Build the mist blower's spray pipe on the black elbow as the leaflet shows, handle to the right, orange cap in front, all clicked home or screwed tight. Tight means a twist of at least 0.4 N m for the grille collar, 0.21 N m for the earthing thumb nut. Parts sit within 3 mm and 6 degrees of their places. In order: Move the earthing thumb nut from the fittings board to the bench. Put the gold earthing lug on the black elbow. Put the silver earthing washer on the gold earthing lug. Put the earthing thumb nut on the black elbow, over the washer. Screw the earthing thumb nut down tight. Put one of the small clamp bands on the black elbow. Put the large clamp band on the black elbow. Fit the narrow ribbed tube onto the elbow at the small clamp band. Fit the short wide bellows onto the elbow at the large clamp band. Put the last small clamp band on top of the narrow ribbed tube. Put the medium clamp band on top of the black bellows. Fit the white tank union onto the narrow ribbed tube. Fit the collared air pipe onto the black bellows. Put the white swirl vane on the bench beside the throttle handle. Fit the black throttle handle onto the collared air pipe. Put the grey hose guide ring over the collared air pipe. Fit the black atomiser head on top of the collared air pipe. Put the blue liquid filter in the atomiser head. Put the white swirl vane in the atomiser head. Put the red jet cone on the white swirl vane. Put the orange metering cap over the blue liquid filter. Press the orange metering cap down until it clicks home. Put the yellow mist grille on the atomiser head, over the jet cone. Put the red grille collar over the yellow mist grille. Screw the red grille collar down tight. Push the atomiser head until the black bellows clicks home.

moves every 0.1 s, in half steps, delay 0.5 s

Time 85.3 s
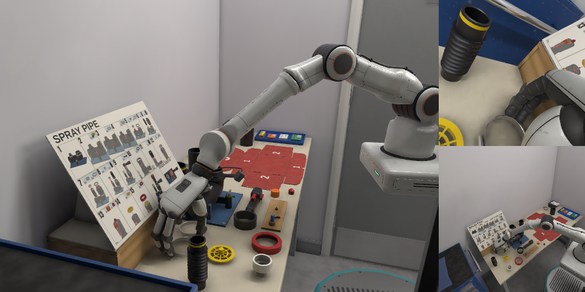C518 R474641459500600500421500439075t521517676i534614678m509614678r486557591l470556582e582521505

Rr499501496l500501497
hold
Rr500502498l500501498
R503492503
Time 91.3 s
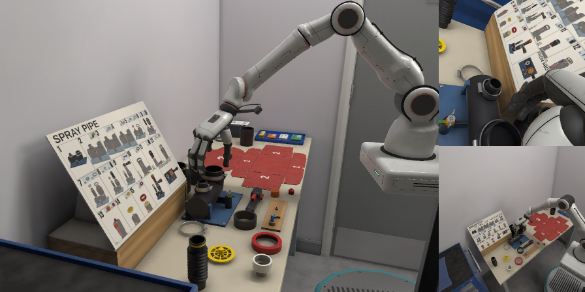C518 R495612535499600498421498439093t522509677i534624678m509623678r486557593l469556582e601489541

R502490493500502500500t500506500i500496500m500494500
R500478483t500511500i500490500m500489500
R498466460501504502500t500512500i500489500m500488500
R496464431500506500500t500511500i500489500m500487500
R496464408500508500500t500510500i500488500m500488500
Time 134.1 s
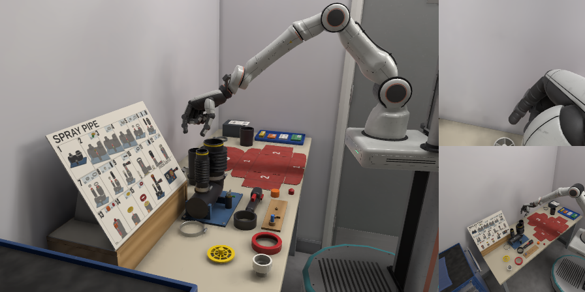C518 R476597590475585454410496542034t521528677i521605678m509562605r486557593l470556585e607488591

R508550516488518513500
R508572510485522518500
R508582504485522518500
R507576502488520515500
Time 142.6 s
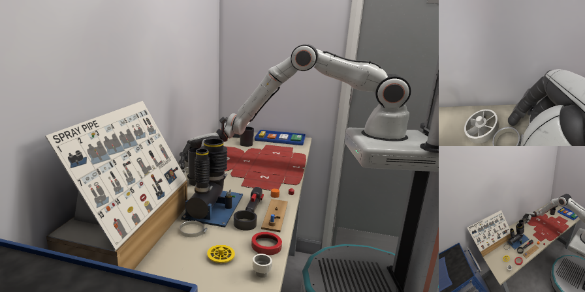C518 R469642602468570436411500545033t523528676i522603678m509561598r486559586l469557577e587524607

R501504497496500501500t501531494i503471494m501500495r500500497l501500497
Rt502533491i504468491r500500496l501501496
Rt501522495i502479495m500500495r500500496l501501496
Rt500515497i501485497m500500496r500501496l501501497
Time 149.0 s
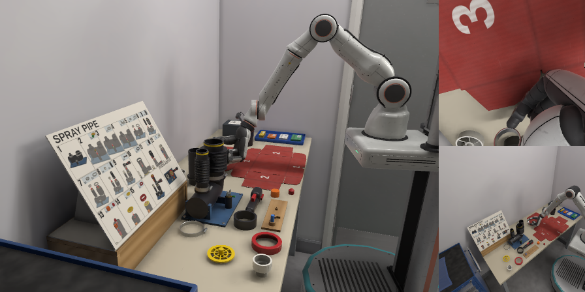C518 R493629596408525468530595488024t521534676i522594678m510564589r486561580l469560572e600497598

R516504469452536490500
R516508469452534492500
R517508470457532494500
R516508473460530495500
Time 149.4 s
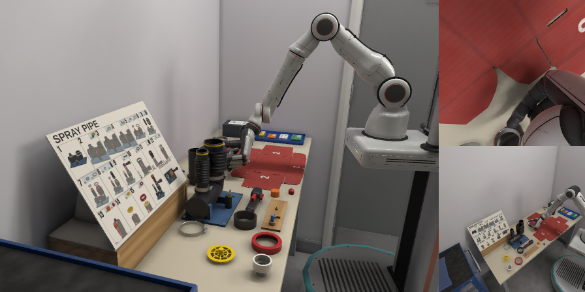C518 R498631590404528490529578444023t522534676i522595678m510564589r486561580l469560572e600496596

R513506472463528497500
R511506472465526498500
R512508474470524500500
R511510477475522501500
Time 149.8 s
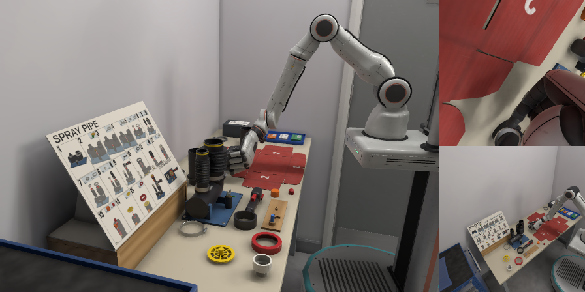C518 R501633584406535505514550415023t522534676i522595678m510564589r486561580l469560572e599497595

R508512482481516501500
R504512492
R502510499t502511498i501490498
R501508502t501509498i500492498
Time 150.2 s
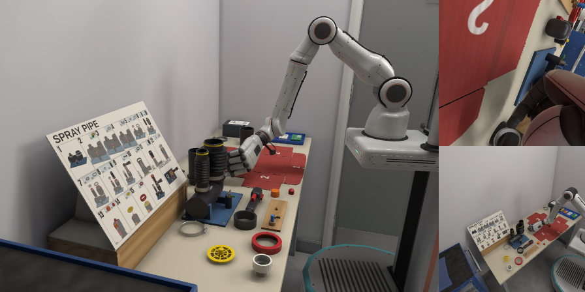C518 R504635579410540515495525403023t522534676i522595678m510564589r486561580l469560572e597499593

R502506499t501506499i500495499
Rm500500501r500500501l500499501
Rm500500502l501499502
Rt500506499r500499502
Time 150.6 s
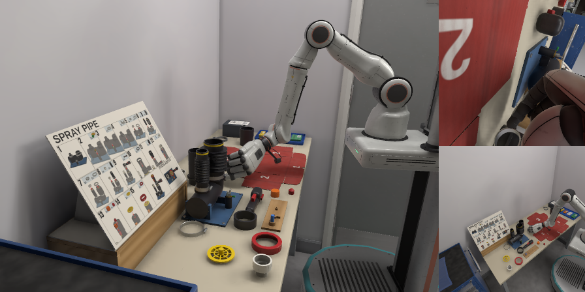C518 R505638576411542519485514402024t522534676i522595678m510564589r486561580l469560572e594503590

hold
R503500501m499499502
R503504501
R503504501
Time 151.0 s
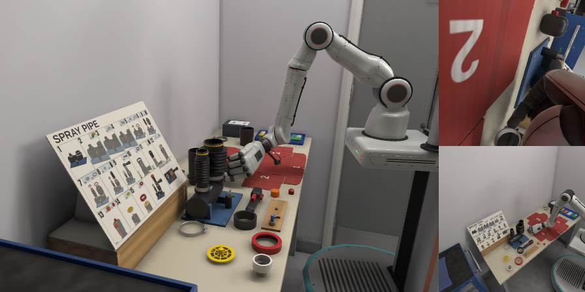C518 R505639576411542519486514402024t523534676i521595678m510564590r486561581l469559573e593504590

hold
hold
Rt500504499i501496499
Rt500501500i500499500
Rt500499500i500501500
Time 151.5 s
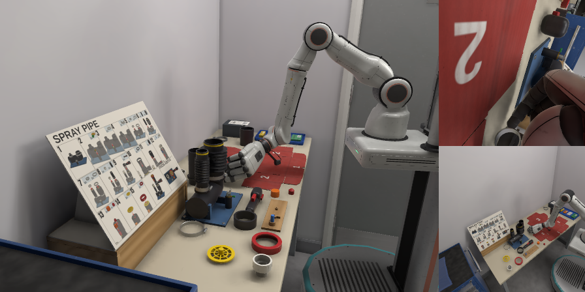C518 R505640576411542519486514402024t523534676i521595678m509563592r486560582l469559574e593504590

Rt500499500i500501500
Rt500498500i500502500
Rt500497500i500502500
Rt500494500i500507500m500500502r500499502l500499502
Rt500490500i500512500m500498505r500499503l500500504
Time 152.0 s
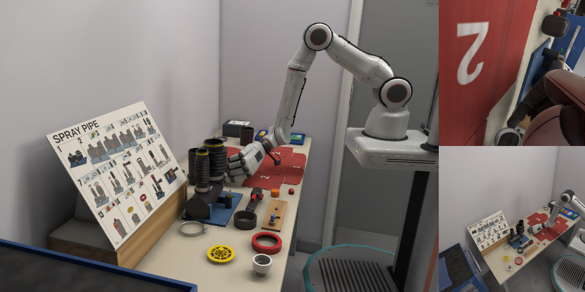C518 R505640576411542519486514402025t522533676i521596678m509563593r486560582l469559574e593504590

Rt499491500i500512500m500500508l500500505
Rt499495500m500500508r500499503l500500504
Rm500500507r500500503
Rm500500504r500500503l500500502
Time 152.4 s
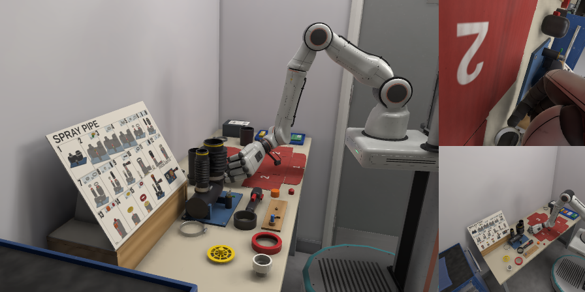C518 R505640576411542519486514402031t522529676i521600678m509563593r486560583l469558575e593504590

Rm500500502r500500503l500500502
Rr500500503
Rm500500501r500500503l501499501
Rr500500503l501499501
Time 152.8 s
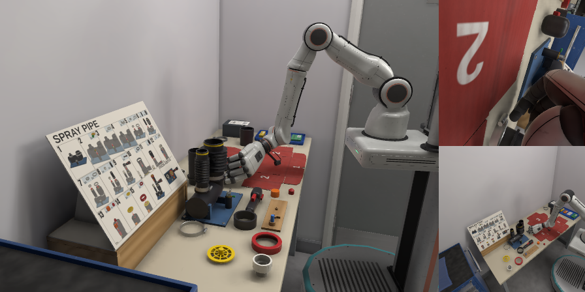C518 R505640576411542519486514402044t521521676i521612678m509562602r486558586l469558580e593504590

Rr500499502l501499501
Rr500499502l501499501
R500490500
R503478501503498501500l500499501
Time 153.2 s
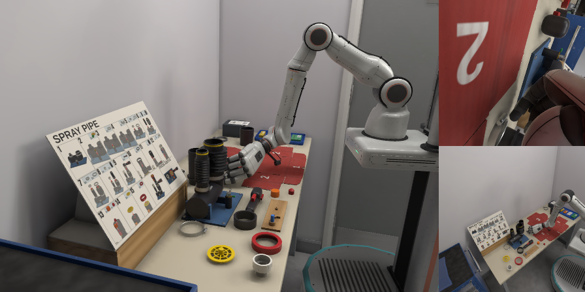C518 R505640576411542519486514402044t521521676i521612678m509562605r486558591l469558582e593504590

R505470509513482506500l500499501
R510470516526466512500
R508470521535458515500
R507472519538456518500
R507472519542456521500
R507476519544456522500
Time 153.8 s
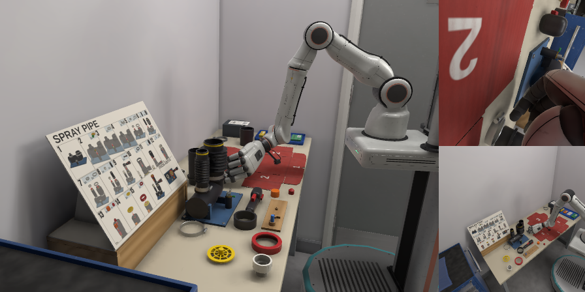C518 R505638576411542519486515402044t521521676i521612678m509562606r486557593l470556584e594503590

R504478518545454524500
R502480518543454525500
R502484516544452529500
R501484515548452532500
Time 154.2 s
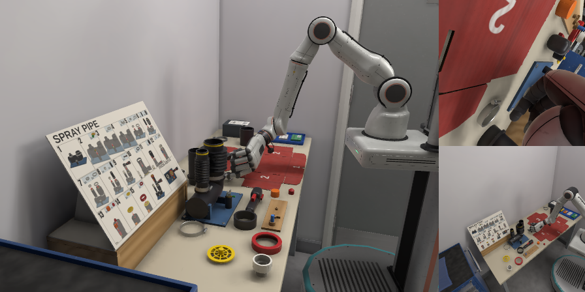C518 R506630578404527498514542410044t521521676i521612678m509562606r486557594l470555584e599498597

R501486515551448535500
R498486513550446537500
R496488512550446537500
R495488510550446539500
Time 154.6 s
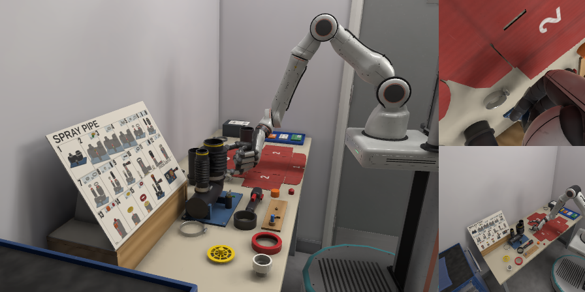C518 R507625580405514471530572438044t521521676i521612678m509562606r486557594l470555584e602496601

R495488508549446540500
R494490506547444540500
R495492504544444539500
R494492502545444541500
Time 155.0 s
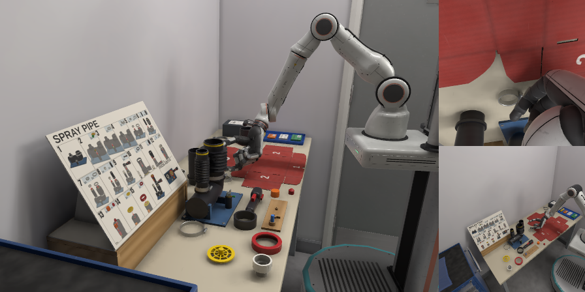C518 R508622582422508438523596482044t521521676i521612678m509562606r486557594l470555584e603496603

R494494500545444541500
R493496498544444539500
R492494496545440541500
R494494494545438543500
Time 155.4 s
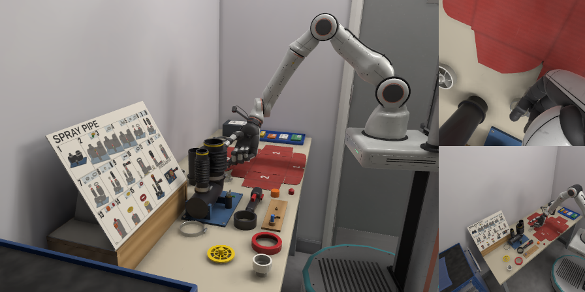C518 R508621582447514416496598519044t521521676i521612678m509562606r486557594l470555584e603496604

R495496491545438541500
R496498489542440540500
R498498488540440539500
R498500488539440537500
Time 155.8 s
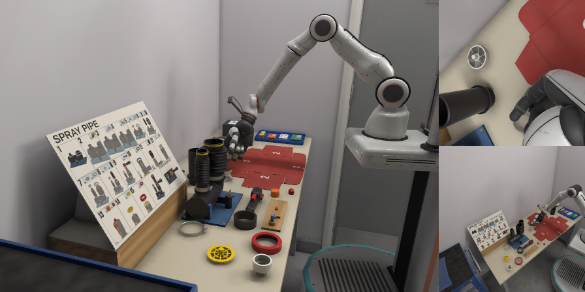C518 R508621582480533408455580539044t521521676i521612678m509562606r486557594l470555584e602496603

R500502487538442535500
R501502485536442534500
R502502487533442533500
R502504487532444531500
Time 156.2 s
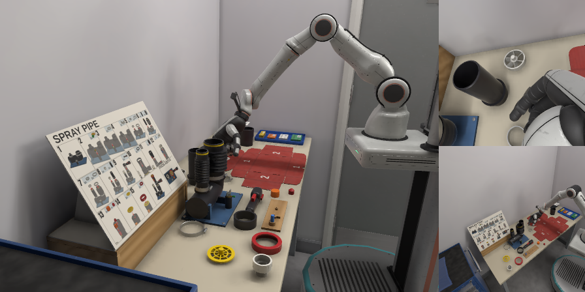C518 R508622581507561421417548529044t521521676i521612678m509562606r486557594l470555584e601496601

R503506486531448527500
R505508485529450526500
R505508490526450525500
R505508490525452523500
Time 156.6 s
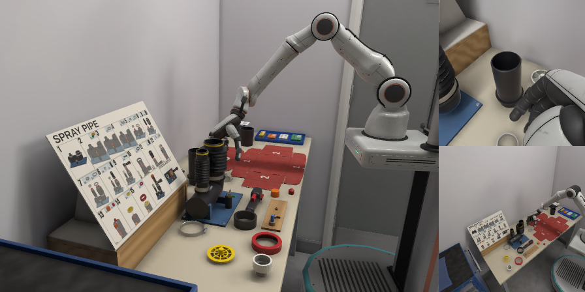C518 R508624580518584449402519497044t521521676i521612678m509562606r486557594l470555584e601495597

R505508490523456522500
R507508491519462518500
R505504496510478511500
hold
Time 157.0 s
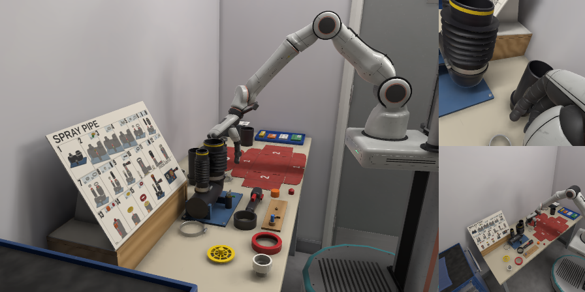C518 R508626579513597478409503459044t521521676i521612678m509562606r486557594l470555584e601494593

R501498502500500500500
hold
hold
Rt500496501i501505501m500500506
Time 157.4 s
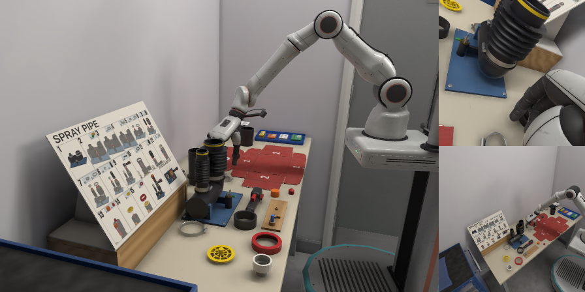C518 R508629577501600499427500431044t521521676i521612678m509562606r486557594l470555584e601493590

Rt500485502i504516502m499503529
Rt500473501i507529500m498532558
Rt500470498i508527498m500576561
Rt500479496i508516497m502572537
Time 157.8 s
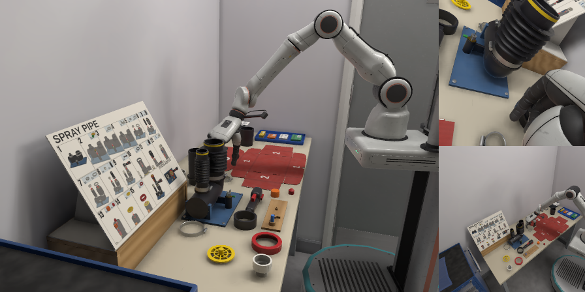C518 R508629577500600500429500429044t521521676i521612678m509562606r486557594l470555584e601493590

Rt500491498i505508498m502548511
Rt500497499m501521500
hold
hold
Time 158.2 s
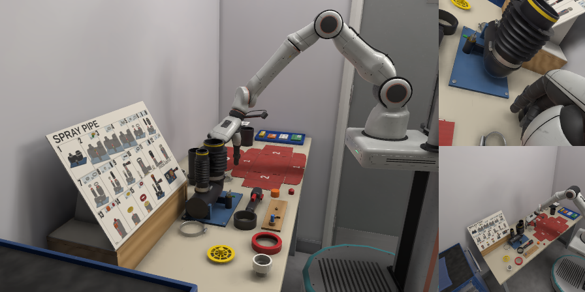C518 R508629577500600500429500429088t521499678i527637680m507579655r486557594l470555584e601493590

R503488501t500510502i500494501m500494500
R503480501t500516502i500488501m500488500
R502480499t500515501i500489500m500488500
R502488499t500510499m500488500
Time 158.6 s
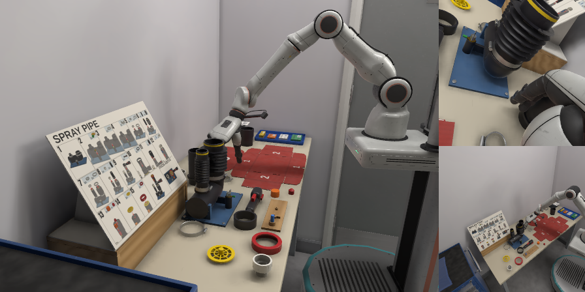C518 R508629577500600500429500429136t521484675i533648677m509646678r486557594l470555584e601493590

R503500501t500509499i501493499m500488500
R503508501t500512500i501489500m500488500
R503514501t500514500i500488500m500488500
R500514500t500512500i500488500m500488500
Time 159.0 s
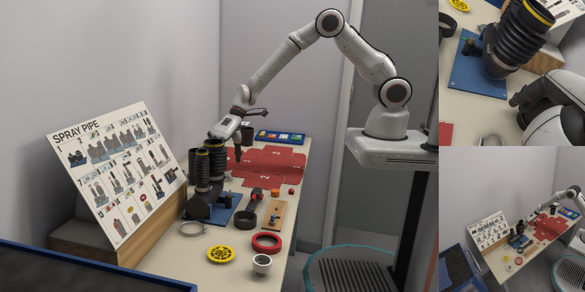C518 R508626577500600500429500429120t521497677i533637680m509639678r486557594l470555584e602492590

R500508500t500510500i500488500m500488500
Rt500509500i500488500m500488500
R503498501t500508500i500488500m500495500
Rt500502500i500495500m500495500
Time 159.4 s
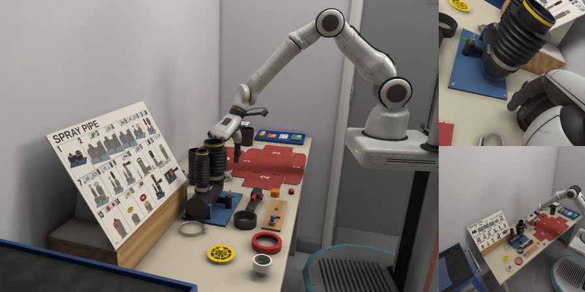C518 R508627577500600500429500429093t521511676i534626678m509624678r486557594l470555584e602492590

Rt500502500i500496500
Rt500502500i500498500
Rt500499500
Rt500504500i500497500m500497500
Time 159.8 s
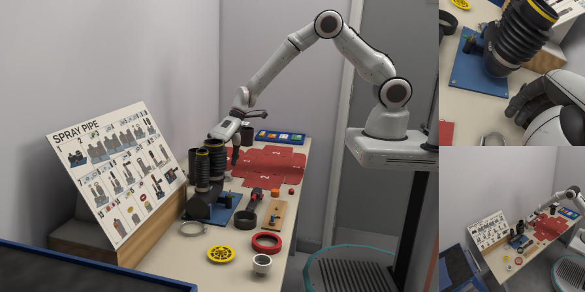C518 R508629577500600500429500429064t521524676i534611678m509608678r486557594l470555584e601493590

R502504499500502500500t500501500i500501500m501500500
R500520500500506500500i500501500m500501500
R498534501500510500500m500501500
R498544501500510500500
R497542499500508500500
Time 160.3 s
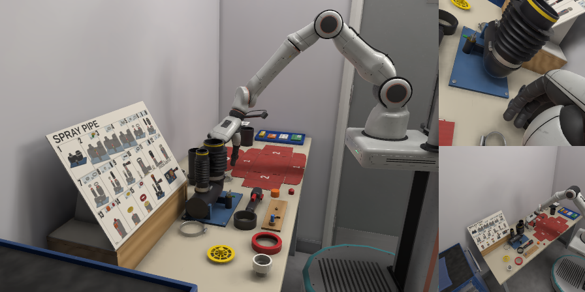C518 R508629577500600500429500429056t521527676i534605678m509605678r486557594l470555584e601493590

R499536498501504502500
R500524500
R503512501
hold
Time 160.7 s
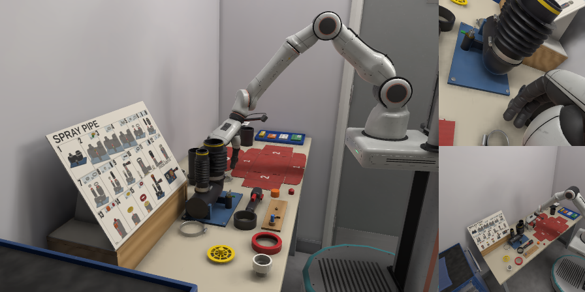C518 R507633577500600500426500432055t521528676i534605678m509605678r486557594l470555584e599495590

hold
R503500501t499504500i500495500m500496500
R503498501t499505500m500495500
Ri500495500m500495500
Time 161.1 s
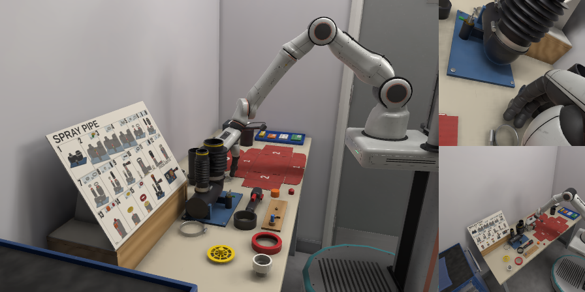C518 R507641577500600500424500435055t522528677i534604678m509605678r486557594l470555584e596500590

Rt500504500i500495500m500495500
R502498499t500504500i500495500m500495500
Rt500504500i500494500m500495500
Rt500505500i500495500m500495500
Rt500502500i500499500m500499500
